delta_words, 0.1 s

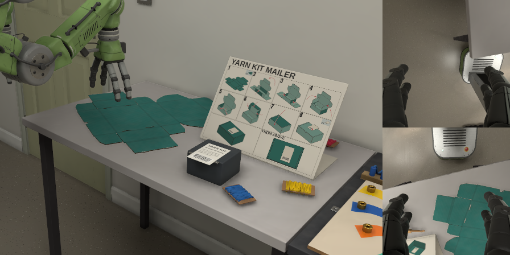R -221 428 1252, 0 100 0, -64 0 77, 126, tips 18 -74 147, 18 74 147, -18 74 147, -18 -74 147. L -655 502 1577, 0 100 0, 64 0 -77, 126, tips 18 74 147, 18 -74 147, -18 -74 147, -18 74 147. Base. Camera 642, 2 40 92, 100 -5 0

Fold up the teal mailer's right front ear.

R near 1 tipaway 0 L near 1 tipaway 0 B502544482
